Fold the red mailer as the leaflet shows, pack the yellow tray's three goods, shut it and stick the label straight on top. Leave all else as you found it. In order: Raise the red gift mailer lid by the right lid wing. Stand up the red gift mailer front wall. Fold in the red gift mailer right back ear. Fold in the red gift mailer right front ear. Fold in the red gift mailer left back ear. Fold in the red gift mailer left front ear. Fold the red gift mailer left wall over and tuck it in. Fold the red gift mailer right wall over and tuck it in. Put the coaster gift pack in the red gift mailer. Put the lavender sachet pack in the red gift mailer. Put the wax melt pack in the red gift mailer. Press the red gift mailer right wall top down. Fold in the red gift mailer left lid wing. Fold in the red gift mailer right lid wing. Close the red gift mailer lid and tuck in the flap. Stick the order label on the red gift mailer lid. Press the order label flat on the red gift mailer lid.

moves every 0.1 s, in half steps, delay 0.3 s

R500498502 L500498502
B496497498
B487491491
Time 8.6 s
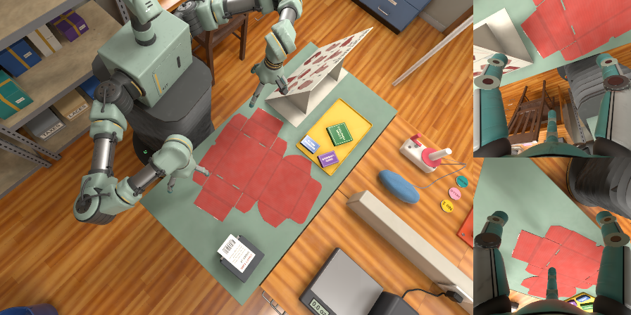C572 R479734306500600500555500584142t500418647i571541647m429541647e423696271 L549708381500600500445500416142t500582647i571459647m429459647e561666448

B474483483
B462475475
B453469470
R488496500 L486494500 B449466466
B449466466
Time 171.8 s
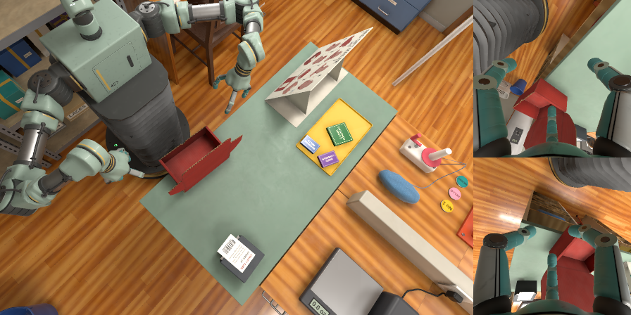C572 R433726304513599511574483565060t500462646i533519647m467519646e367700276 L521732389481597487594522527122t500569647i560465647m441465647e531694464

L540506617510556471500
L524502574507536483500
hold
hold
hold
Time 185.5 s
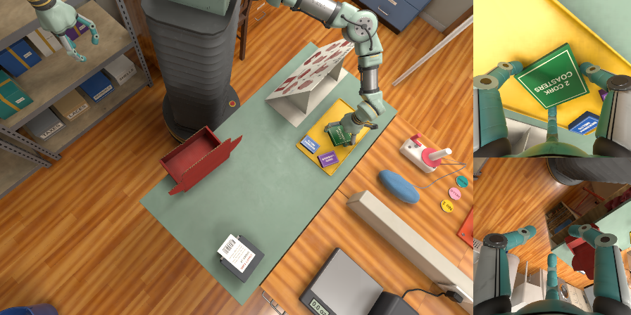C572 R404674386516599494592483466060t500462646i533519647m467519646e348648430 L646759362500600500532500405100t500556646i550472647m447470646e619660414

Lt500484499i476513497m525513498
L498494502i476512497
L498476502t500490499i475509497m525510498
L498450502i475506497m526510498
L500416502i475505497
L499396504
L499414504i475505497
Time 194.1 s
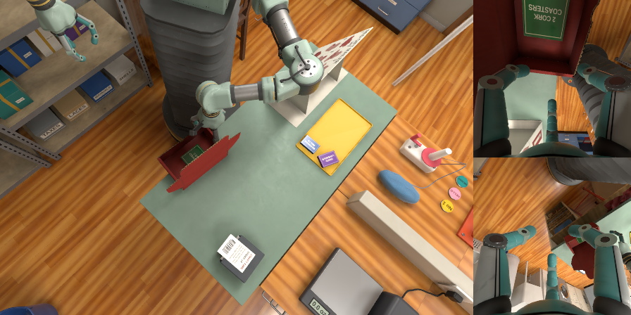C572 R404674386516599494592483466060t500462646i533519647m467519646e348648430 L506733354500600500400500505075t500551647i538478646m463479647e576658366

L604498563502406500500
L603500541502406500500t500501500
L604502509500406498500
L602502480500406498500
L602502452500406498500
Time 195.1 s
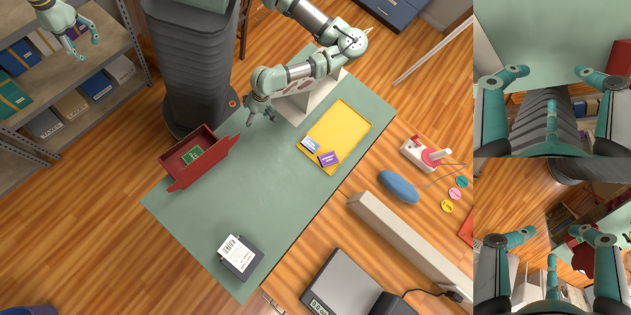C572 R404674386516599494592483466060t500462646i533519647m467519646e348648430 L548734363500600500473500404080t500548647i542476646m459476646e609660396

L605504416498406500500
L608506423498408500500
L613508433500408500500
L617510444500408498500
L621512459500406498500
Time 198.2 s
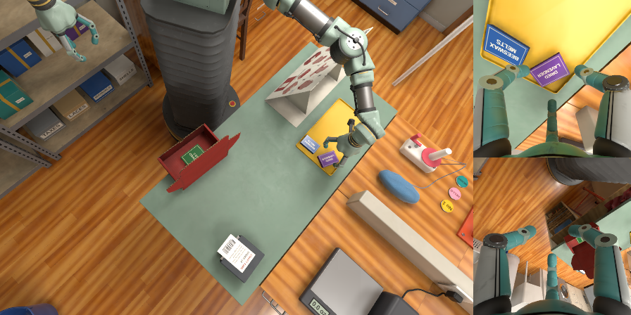C572 R404674386516599494592483466060t500462646i533519647m467519646e348648430 L631748333500600500593500535081t500549647i542476646m458476646e609667397

L496540501500502500500
L497524504
hold
hold
Lt500496500i496502500m504502500
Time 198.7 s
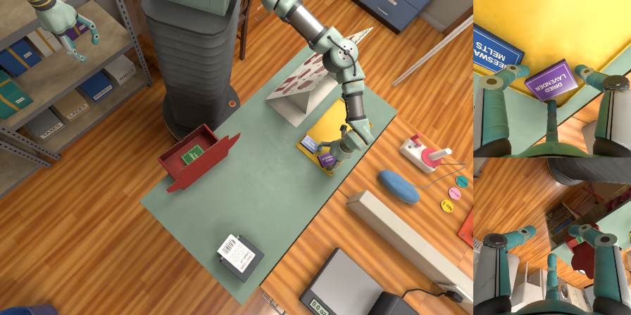C572 R404674385516599494592483466060t500462646i533519647m467519646e348648430 L629759332500600500594500535081t500549647i542476646m458476646e605673394

Lt500495500i496503500m504503500
Lt500495500i496503500m504503500
Lt500495500i496502500m504503500
Lt500495500i496502500m504502500
Lt500495500i496502500m504502500
Lt500500499i496502500m504502500
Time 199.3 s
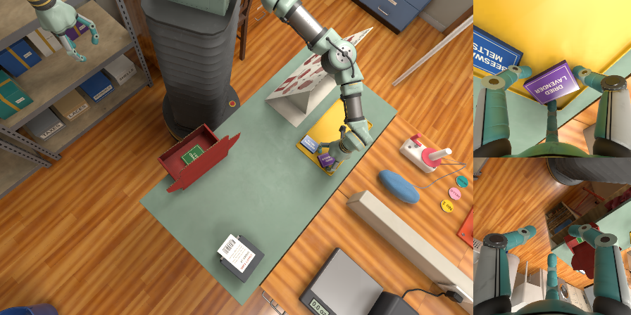C572 R404674386516599494592483466060t500462646i533519647m467519646e348648430 L629759332500600500594500535073t500545647i538478646m461478646e605673394

Lt500501500i496502500m504502500
Li496502500m504502500
Lt500493499i493504498m507504498
Lt500486497i486508496m515508496
Lt500482495i479512492m522512492
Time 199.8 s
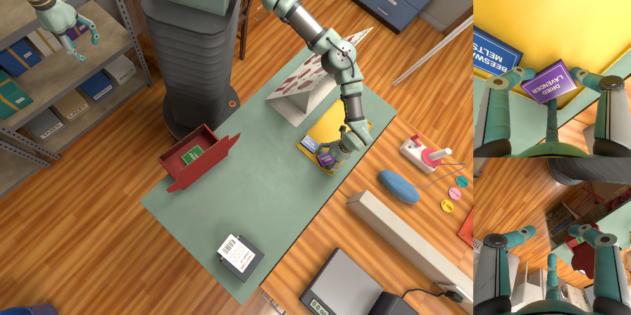C572 R404674386516599494592483466060t500462646i533519647m467519646e348648430 L629759332500600500594500535064t500542647i533481646m465480647e605673394

L498492502m521510493
L498474502t500490497i478509492
L498450502t500494499i476506493m521505494
L497416504t500496499i476504492m522503494
L497396504i476503493
L497414506i477503493m523502493
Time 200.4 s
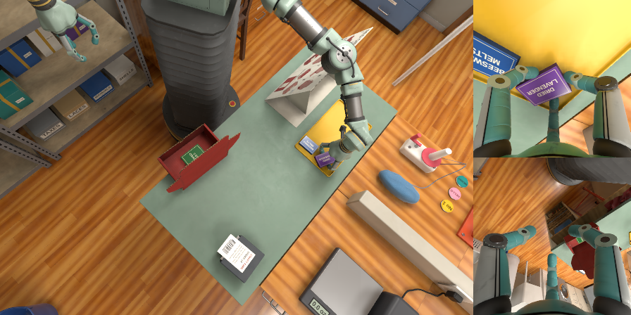C572 R404674385516599494592483466060t500462646i533519647m467519646e348648430 L629758332500600500594500535050t500529644i532487645m468486645e606672394

Lt500497499i477502493m524502493
L497482504m523502493
Lt500498500i477501493m522502494
Lt500499500m522502494
Li476502492m524502493
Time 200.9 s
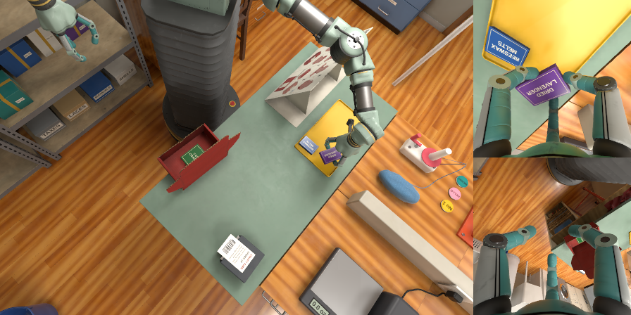C572 R404673386516599494592483466060t500462646i533519647m467519646e348648430 L629743333500600500594500535050t500528644i532485646m468484645e610665398

L475494504500516500500i476502493
L431488504500544500500t500501500i476501493m524501493
L388484504500572500500
L362480504500588500500t500495498i481509493m519509494
L358482506500594500500
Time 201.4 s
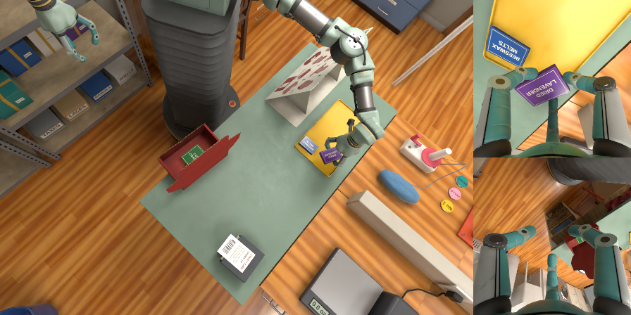C572 R404674385516599494592483466060t500462646i533519647m467519646e348648430 L628743332500600500595500531050t500528644i532484646m467483646e611664399

L357482510500594502500
L360482516500594502500i480506494m519507494
L365484527500594502500i480505494m519506494
L371484540500594500500
L375486551500594500500m520506494
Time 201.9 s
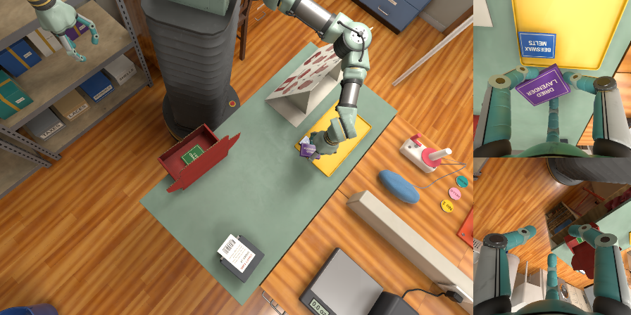C572 R404674386516599494592483466060t500462646i533519647m467519646e348648430 L604740333501600500597499477050t500528644i532487645m467485646e612662401

L382488564500594500500
L388490577500594500500
L392490590502594500500m520505494e499494496
L395490596502594502500e497494493
L397492600502594502500
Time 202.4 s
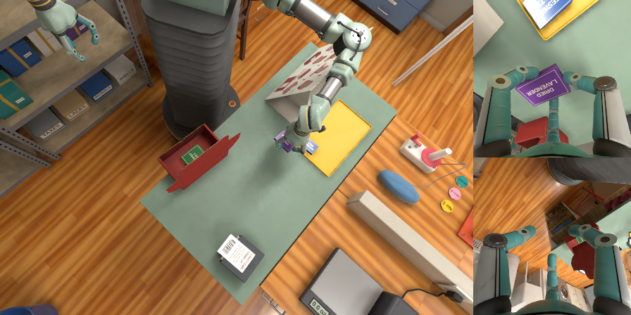C572 R404674386516599494592483466060t500462646i533519647m467519646e348648430 L575738341501600499556499417050t500528644i532486645m467485646e612662400

L398492603502594502500
L398494603500594500500i480504494
L399492601500594500500
L398494588500594500500
L399492570502594500500
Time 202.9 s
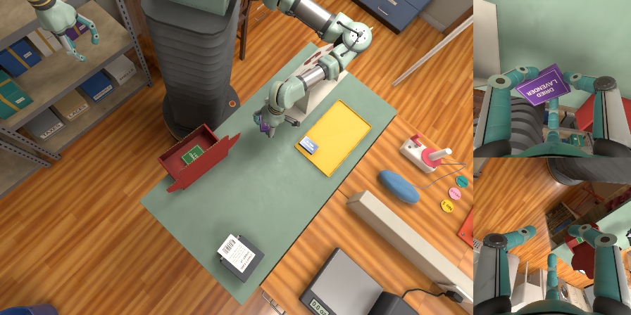C572 R404674386516599494592483466060t500462646i533519647m467519646e348648430 L556736359500600500499500400050t500528644i532486645m467485646e611661399

L399494542502594500500
L401494512502594500500e416506411
L402496476500594500500e408494410
L403496446500594500500m521505494
L404496422500594500500
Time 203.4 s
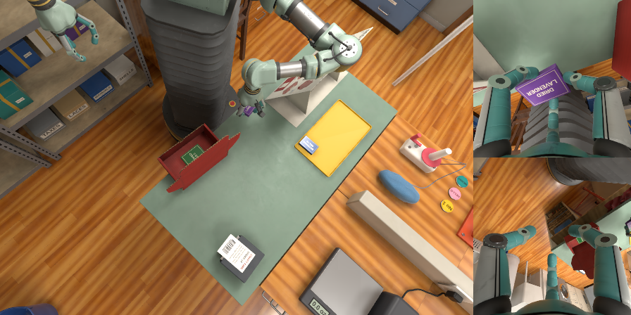C572 R404674386516599494592483466060t500462646i533519647m467519646e348648430 L533735375500600500431500427050t500528644i532486645m467485646e599665384

L404496407500594500500
L405496399500594502500
L406496397500594502500i479504494
L406496397500594502500m521504493
L406496397500594500500
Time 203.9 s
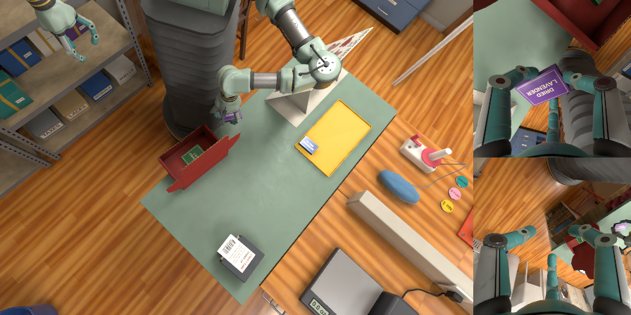C572 R404674385516599494592483466060t500462646i533519647m467519646e348648430 L513735362501600500401501486050t500528644i532486645m467485646e579661368

L406500396498594502500i479504494
L406506396498594502500
L424526410498580502500m521505494
L453554437498556500500
L481580463498530500500
